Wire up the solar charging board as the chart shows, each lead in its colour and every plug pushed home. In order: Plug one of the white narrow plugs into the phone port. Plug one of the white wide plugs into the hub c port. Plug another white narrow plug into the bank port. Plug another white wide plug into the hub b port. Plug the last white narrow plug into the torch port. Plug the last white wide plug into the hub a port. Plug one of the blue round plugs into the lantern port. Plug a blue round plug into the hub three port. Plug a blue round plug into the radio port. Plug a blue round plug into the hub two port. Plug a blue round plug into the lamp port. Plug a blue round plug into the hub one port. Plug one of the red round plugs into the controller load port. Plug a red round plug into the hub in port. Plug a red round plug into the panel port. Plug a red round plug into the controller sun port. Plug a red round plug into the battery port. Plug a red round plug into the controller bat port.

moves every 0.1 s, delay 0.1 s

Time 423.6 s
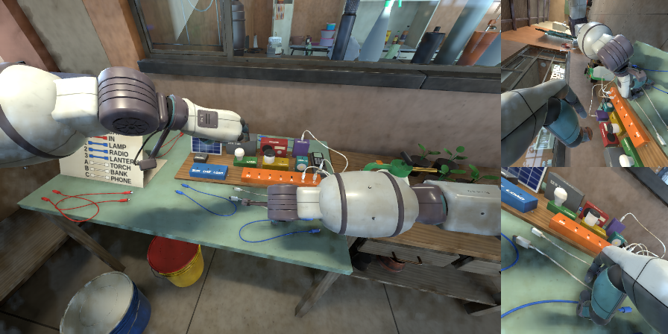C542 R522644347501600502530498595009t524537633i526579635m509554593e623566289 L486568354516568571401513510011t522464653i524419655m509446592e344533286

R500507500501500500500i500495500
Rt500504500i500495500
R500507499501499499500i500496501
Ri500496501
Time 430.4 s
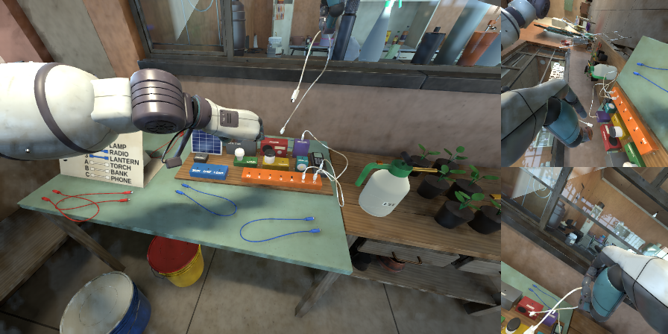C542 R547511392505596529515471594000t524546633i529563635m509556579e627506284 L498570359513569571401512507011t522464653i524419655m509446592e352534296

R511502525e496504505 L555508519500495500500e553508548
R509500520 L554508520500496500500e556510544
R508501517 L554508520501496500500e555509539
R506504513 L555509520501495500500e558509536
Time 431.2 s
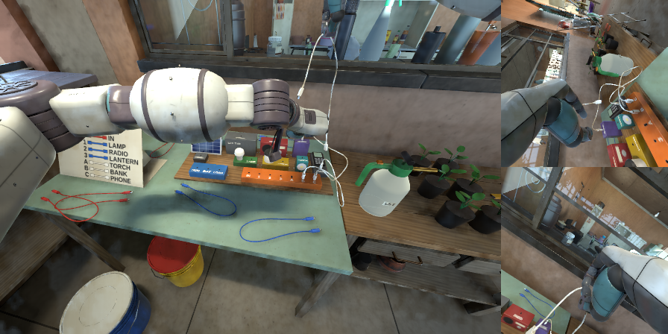C542 R553513406505596529515470594000t524546633i529563635m509556579e624509287 L542577375503569572401511494011t522464653i524419655m509446592e397539328

L531519533501498500500e536513511
L517520534e523513506
L506520532e510512502
L500518528501500499500e505509501
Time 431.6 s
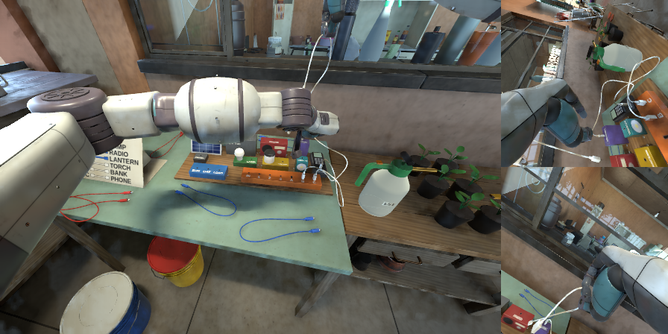C542 R553514406505595529515470594000t524546633i529563635m509556579e624509287 L554585388501569572401511491011t522464653i524419655m509446592e413544333

R499499500 L499514522e502508500
L499508513
hold
hold
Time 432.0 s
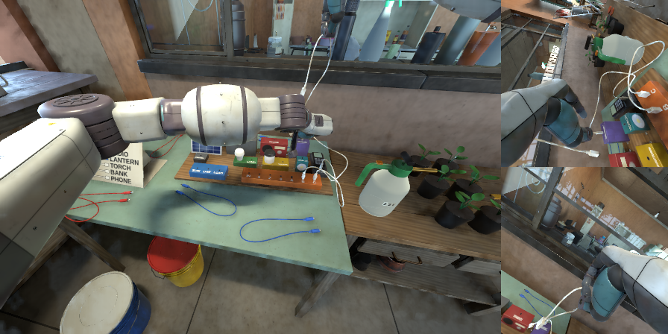C542 R553514406505595530515470594000t524546633i529563635m509556579e624509287 L554590396501569573401512491011t522464653i524419655m509446592e415547333

hold
L500500500
hold
hold
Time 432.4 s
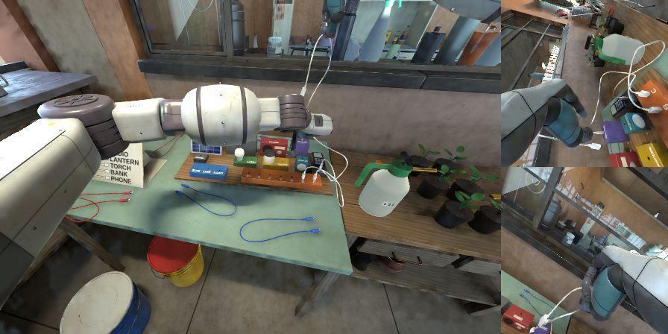C542 R553514406505595530515470594000t524546633i529563635m509556579e624509287 L554590396502569573401512491011t522464653i524419655m509446592e415547333

hold
hold
hold
hold
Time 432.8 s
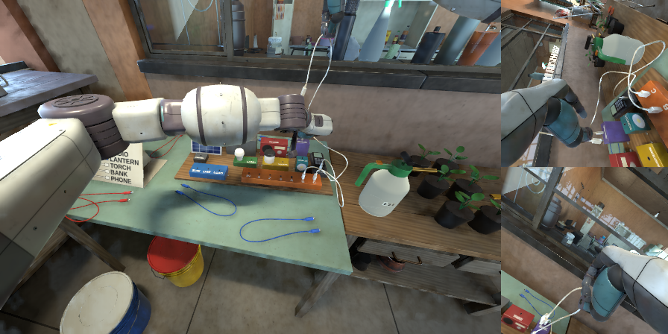C542 R553514406505595530515470594000t524546633i529563635m509556579e624509287 L554590396502569573401512491011t522464653i524419655m509446592e415547334

hold
hold
hold
hold
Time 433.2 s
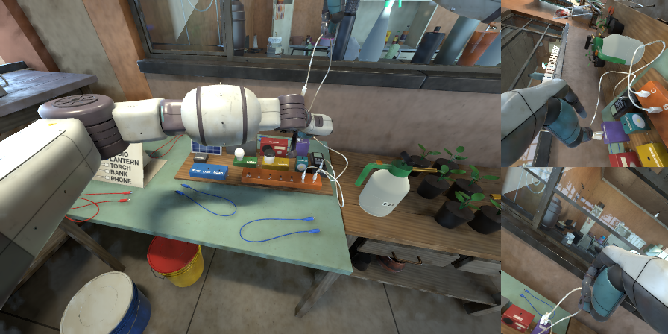C542 R553514406505595530515470594000t524546633i529563635m509556579e624509287 L554590396502569573401512491011t522464653i524419655m509446592e415547333

hold
hold
hold
hold
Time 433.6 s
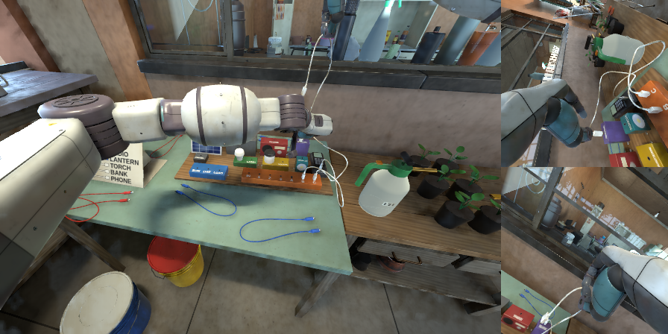C542 R553514406505595530515470594000t524546633i529563635m509556579e624509287 L554590396502569573401512491011t522464653i524419655m509446592e415547333

hold
hold
hold
hold
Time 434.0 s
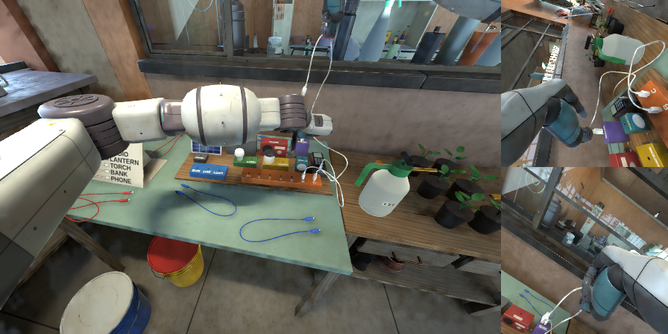C542 R553514406505595530515470594000t524546633i529563635m509556579e624509287 L554590396502569573401512491011t522464653i524419655m509446592e415547333

hold
hold
hold
hold
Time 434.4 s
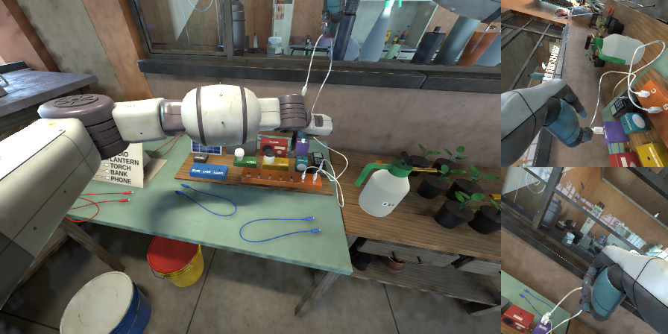C542 R553514406505595530515470594000t524546633i529563635m509556579e624509287 L554590396502569573401512491011t522464653i524419655m509446592e415547333

hold
hold
hold
hold
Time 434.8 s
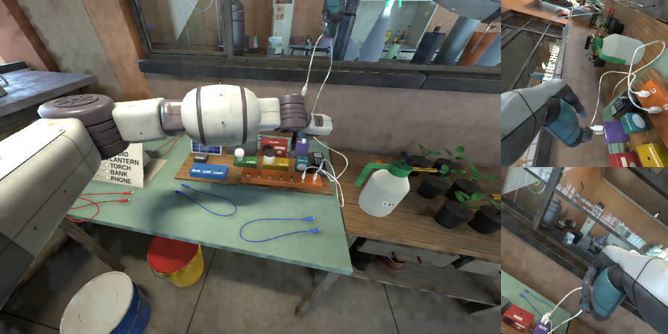C542 R553514406505595530515470594000t524546633i529563635m509556579e624509287 L554590396502569573401512491011t522464653i524419655m509446592e415547333

hold
hold
hold
hold
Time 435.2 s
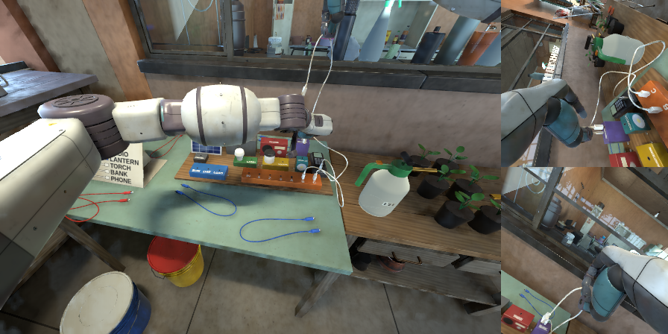C542 R553514406505595530515470594000t524546633i529563635m509556579e624509287 L554590396502569573401512491011t522464653i524419655m509446592e415547333

hold
hold
hold
hold
hold
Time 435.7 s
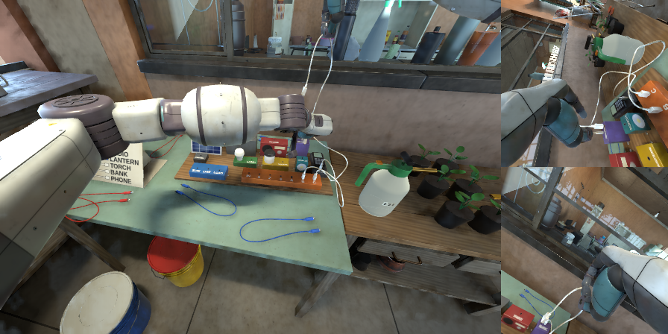C542 R553514406505595530515470594000t524546633i529563635m509556579e624509287 L554590396502569573401512491011t522464653i524419655m509446592e415547333

hold
L500503506
L501507512500500501500
L501511516501500502500
L502513517
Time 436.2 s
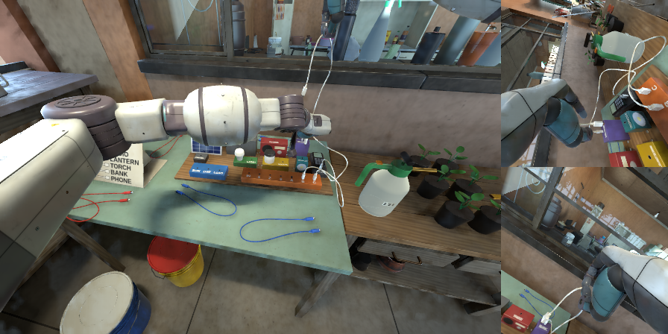C542 R553514406505595530515470594000t524546633i529563635m509556579e624509287 L554592400501568573401511491011t522464653i524419655m509446592e416548334

L501514516501500502500
L499513515
L496509511501500501500
L493506507501500501500
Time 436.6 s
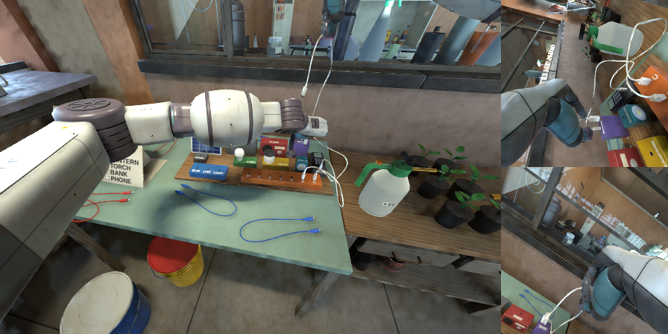C542 R553514406505595530515470594000t524546633i529563635m509556579e624509287 L554597405499568574401509491011t522464653i524419655m509446592e418549334

L492502503
L493501501
L496500500
hold
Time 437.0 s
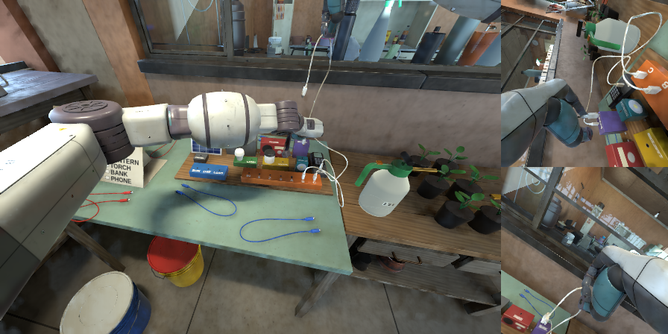C542 R553514406505595530515470594000t524546633i529563635m509556579e624509287 L551598407499567574401508491011t522464653i524419655m509446592e417550334

hold
L500500499
Le501495501
hold
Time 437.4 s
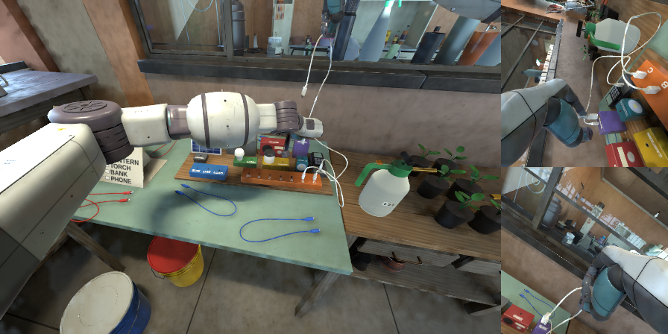C542 R553514406505595530515470594000t524546633i529563635m509556579e624509287 L551598406499567574401508491011t522464653i524419655m509446592e416550334

hold
hold
hold
hold
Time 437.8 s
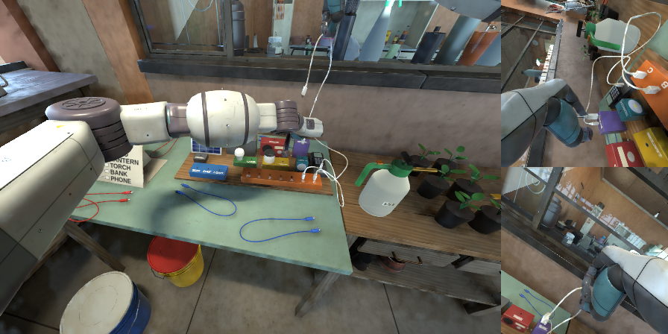C542 R553513406505595530515470594000t524546633i529563635m509556579e624509287 L551598406499567574401508491011t522464653i524419655m509446592e416549334

hold
L501500500
hold
hold
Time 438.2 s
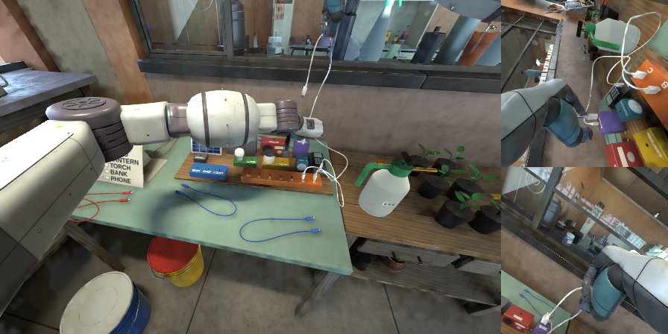C542 R553513406505595530515470594000t524546633i529563635m509556579e624509287 L551598406499567574401508491011t522464653i524419655m509446592e416549334

hold
hold
L500500496
L500500493
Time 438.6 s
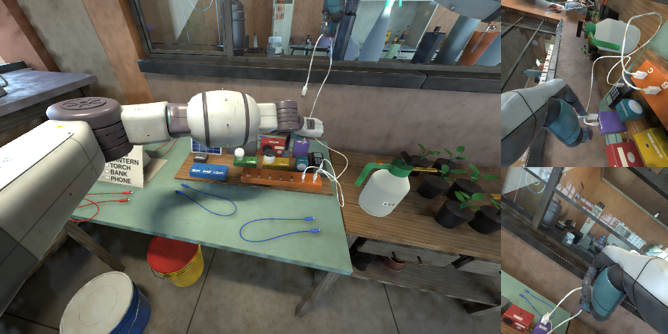C542 R553514406505595530515470594000t524546633i529563635m509556579e624509287 L551598406499567574401508491011t522464653i524419655m509446592e417549334

L500500493
L500500497
hold
hold
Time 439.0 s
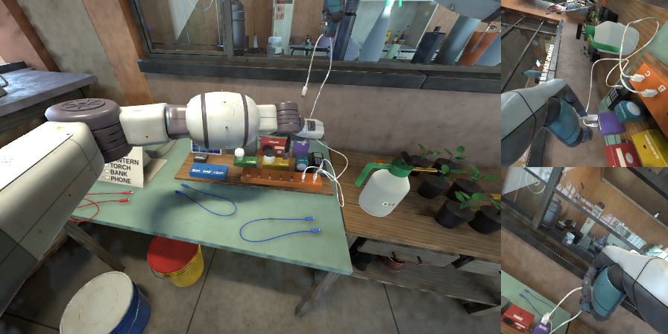C542 R553513406505595530515470594000t524546633i529563635m509556579e624509287 L551598404499567574401508491011t522464653i524419655m509446592e416549334

hold
hold
L500500497
L500500494
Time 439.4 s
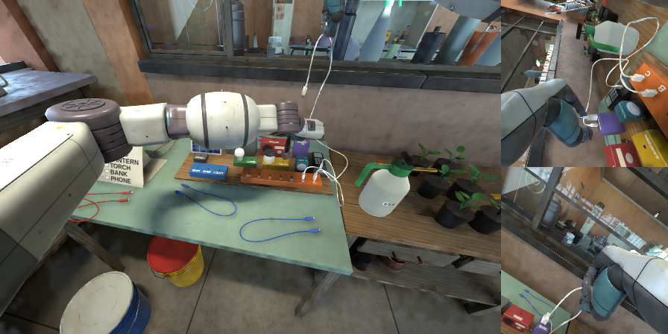C542 R553514406505595530515470594000t524546633i529563635m509556579e624509287 L551598404499567574401508491011t522464653i524419655m509446592e416549334

hold
hold
hold
hold
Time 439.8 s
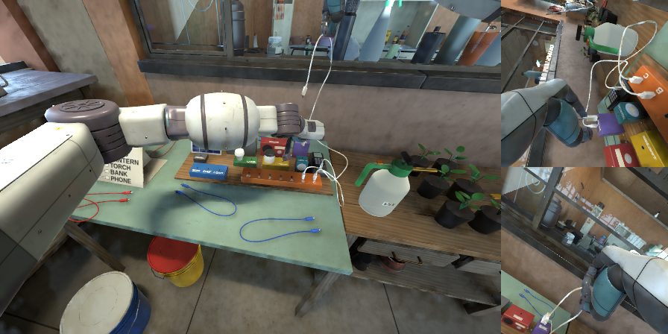C542 R553513406505595530515470594000t524546633i529563635m509556579e624509287 L551598403499567574401508491011t522464653i524419655m509446592e416550333

hold
L501500498
L501500497
hold
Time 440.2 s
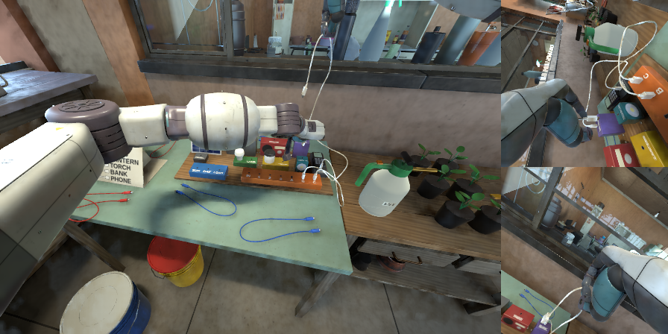C542 R553514406505595530515470594000t524546633i529563635m509556579e624509287 L551598402499567574401508491011t522464653i524419655m509446592e416550333

L500500499
hold
hold
hold
Lt500497500i500502500
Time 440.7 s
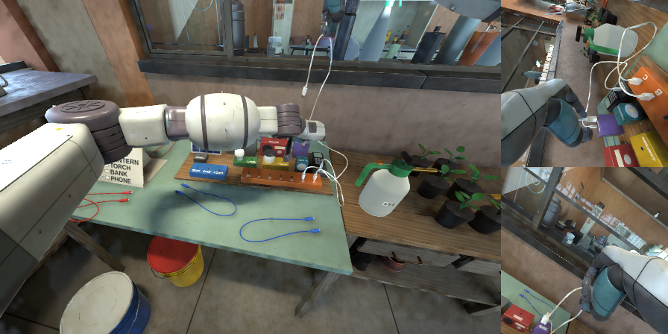C542 R553514406505595530515470594000t524546633i529563635m509556579e624509287 L551598402499567574401508491011t522464653i524419655m509446592e416550333

L501500500t500496500i500504500
hold
L502500500t499496500i500504500
L502500500t499496500i500504500
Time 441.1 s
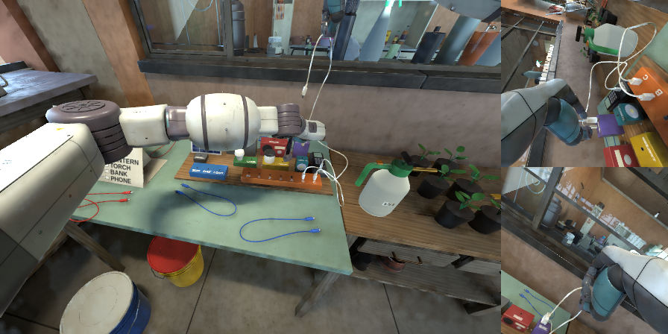C542 R553514406505595530515470594000t524546633i529563635m509556579e624509287 L552598402499567574401508491006t522461653i524422655m509446592e416550333

L502500500i501504500
Lt500496500i500504500
Lt500496500i500504500
Lt500496500i500504500
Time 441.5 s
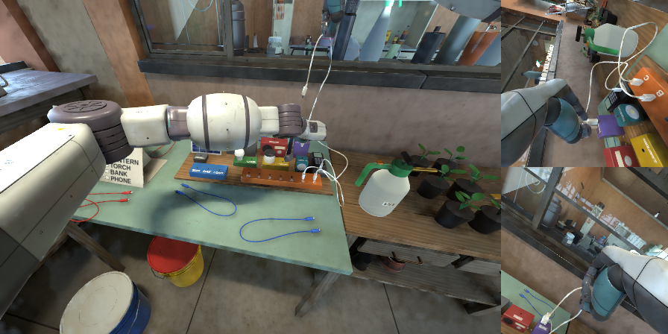C542 R553514406505595530515470594000t524546633i529563635m509556579e624509287 L552598402499567574401508491000t521457653i524427655m509446592e416550334

Lt500496500i500505500
Lt500496500i500505500
Lt500498499i500503499
R501502500 L501501501501501500500t501495498i501505498m500500498
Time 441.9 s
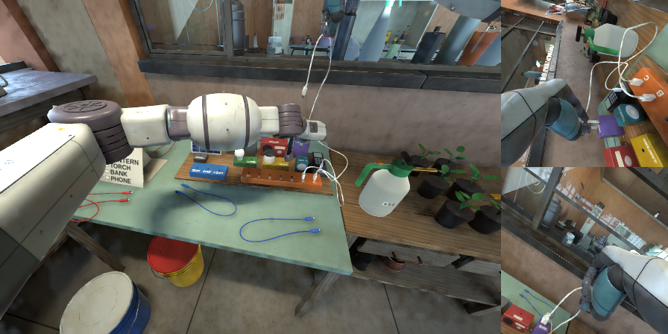C542 R553514406505595530515470594000t524546633i529563635m509556579e624509287 L552598402499567574401508491000t521454654i524430656m509446592e416550334

R503510502 L502506502501505499500t501491496i501508496m500501496
R506520503 L504512503500509498500t501491497
R508528505 L505517505500513497500t501491497i501509497m500500496
R509530505 L505520506500515496500t501491498m500500496
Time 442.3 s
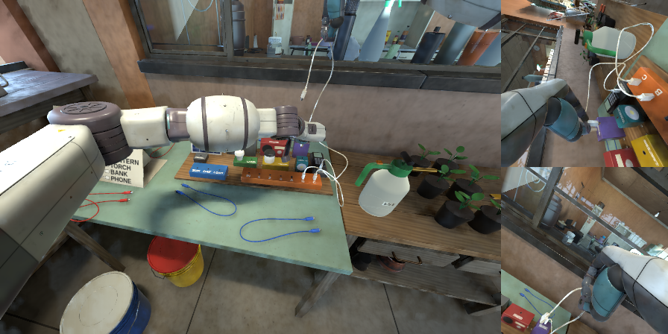C542 R554519406505595530514470594000t524546633i529563635m509556579e626513287 L554601403506567574400510499000t521453653i525431654m509447589e415551333

R507526504e505511499 L503521505501515496500m500500496
R503520502e505506497 L501519503500514496500m500500496
R501515501e503506499 L500516501500512496500
R501513500e502507500 L498512501500509497500m500500496
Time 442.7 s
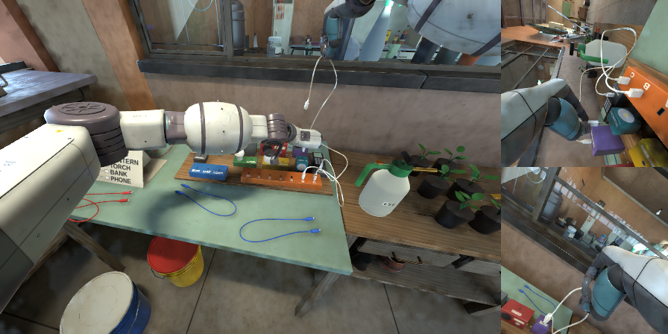C542 R556528408505595530515470594000t524546633i529563635m509556579e628516286 L556608404522565572403514517000t521452653i525431655m509446584e414550333

R501509500 L499510501500507498500
R501509500 L499508501500505499500
L499504501500503499500m500499498
hold
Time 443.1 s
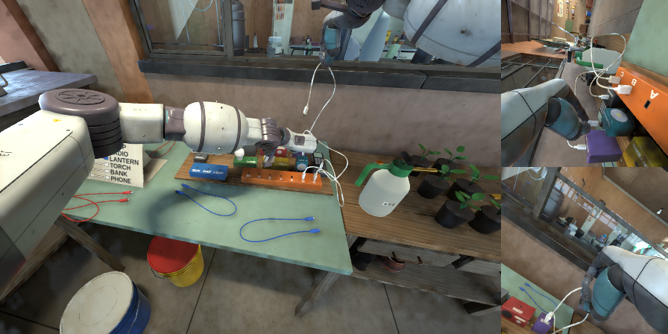C542 R557532408505595530515470594000t524546633i529563635m509556579e629518286 L556612404532564570405517528000t521452653i525431655m509446581e415544333

hold
R500500500 Lm500499499
L501500500
hold
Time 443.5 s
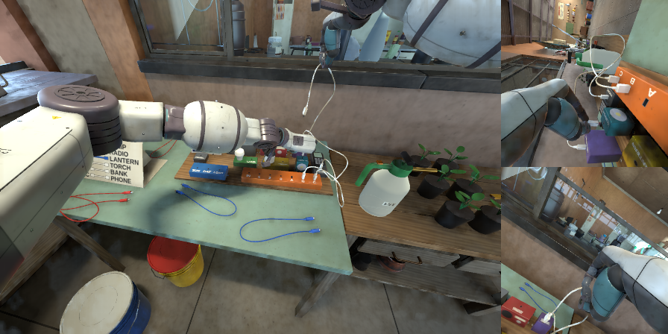C542 R557533408505595530515470594000t524546633i529563635m509556579e629519286 L556613404533564569406518529000t521452653i525431655m509445579e415543334

hold
hold
L500501499498497501500
L501502499496494502500
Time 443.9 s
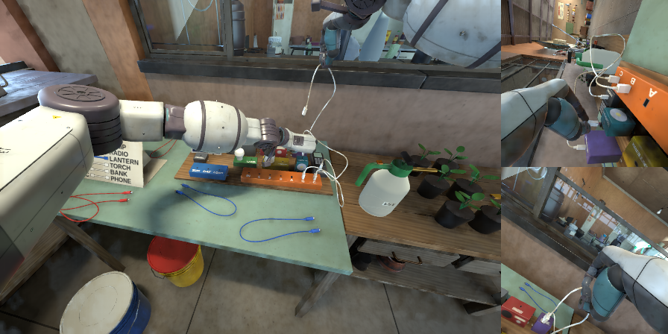C542 R557533408505595530515470594000t524546633i529563635m509556579e629519286 L556613404533564569406518529000t521452653i525431655m509445579e415543334

L501503499496493503500
L501502499497493502500
L501502499498496501500
L501502500
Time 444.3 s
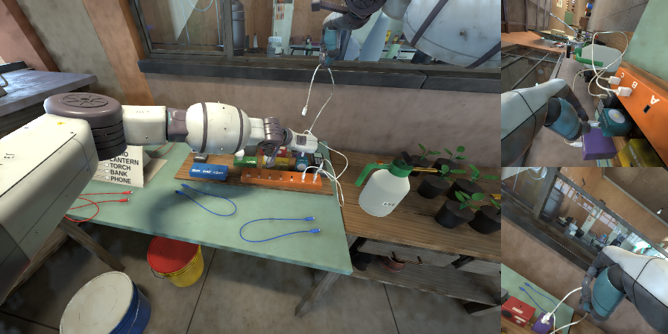C542 R557533408505595530515470594000t524546633i529563635m509556579e629519286 L556614404525568569403516519000t521452653i525431655m509445579e415548334

L502500502
L502502502
L503503502
L502503502
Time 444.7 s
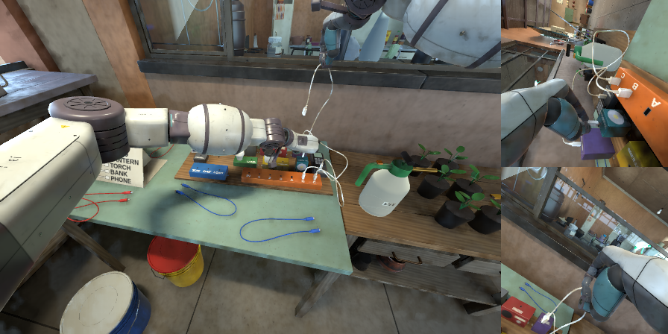C542 R557533408505595530515470594000t524546633i529563635m509556579e629519286 L557615404524569568403516518000t521452653i525431655m509445579e416549334

L501503501
L499503500
L498503499499500498500
L496504498499500497500
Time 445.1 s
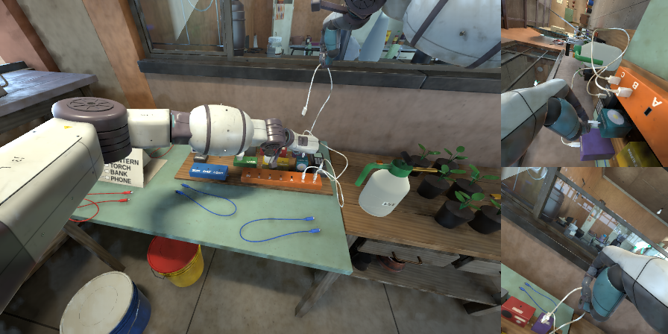C542 R557533408505595530515470594000t524546633i529563635m509556579e629519286 L557615405524569568403516518000t520452653i525431655m509445579e417549334

hold
hold
hold
hold
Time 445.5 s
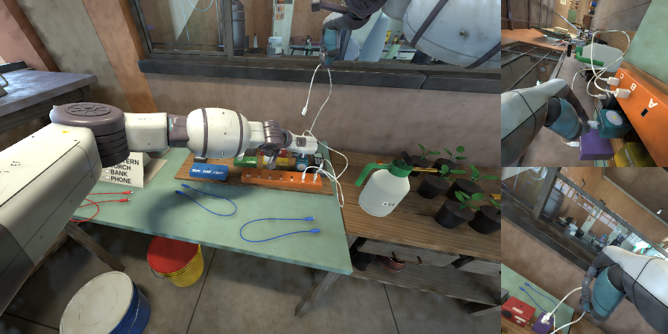C542 R557533408505595530515470594000t524546633i529563635m509556579e629519286 L556616404526569568403519518000t520452653i524431655m509445579e415551333

hold
hold
hold
L499504501500499499500t503489496i502512496
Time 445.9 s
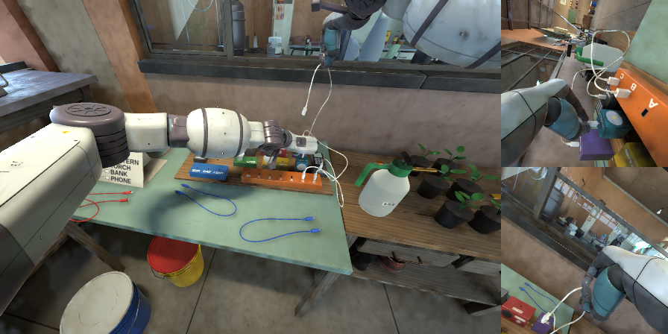C542 R557533408505595530515470594000t524546633i529563635m509556579e629519286 L556616404526569568403519518000t520452653i524431655m509445579e415552333

L499506501t503488496i502513496
L499508501499500498500
L498509501
L498511501499500499500
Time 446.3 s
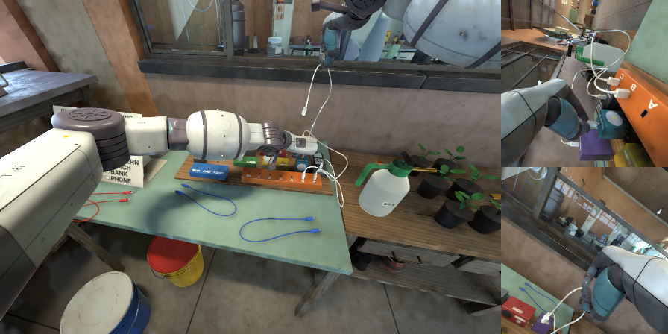C542 R557532408505595530515470594000t524546633i529563635m509556579e629519286 L557616404528568568404521518000t519451652i524431655m509445579e414554333

L498511501
L498511502499499499500
L497511503499499499500
L497511503499500498500
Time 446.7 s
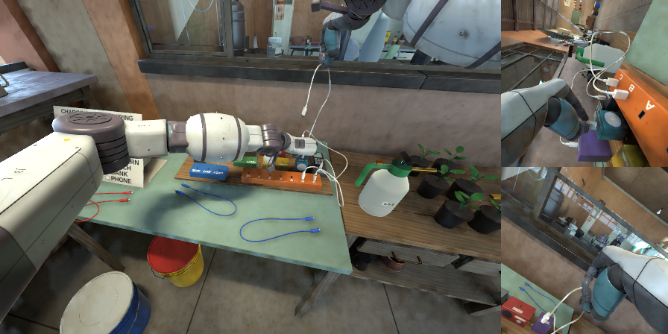C542 R557532408505595530515470594000t524546633i529563635m509556579e629519286 L556617404529568568404523518000t518450652i524430656m509445579e414557333

L497510503
L499508503499500501500
L501505502500500504500
hold
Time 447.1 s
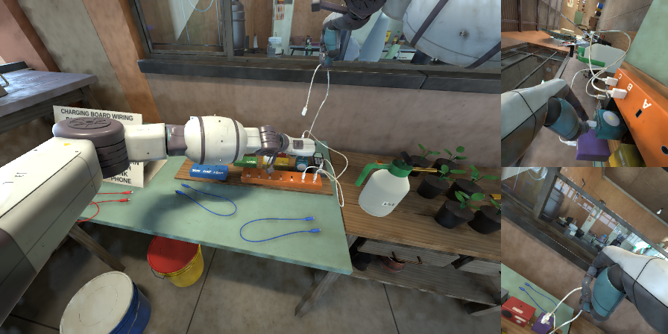C542 R557532408505595530515470594000t524546633i529563635m509556579e629519286 L556618404530568567405524518000t518450652i524430656m509445579e414557332

hold
hold
hold
L499504502
L499503502
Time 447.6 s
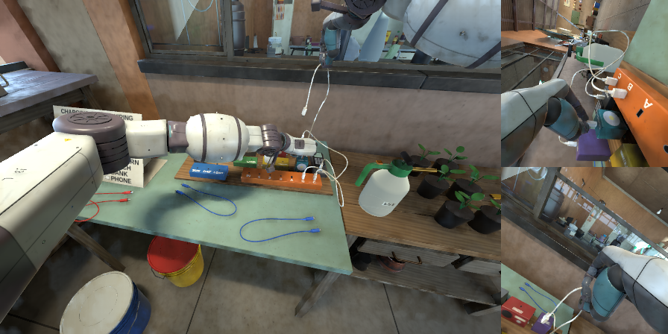C542 R557532408505595530515470594000t524546633i529563635m509556579e629519286 L556618404528568568404522518000t518450652i524430656m509445579e414556333

hold
hold
L500501501500500500500
hold
hold
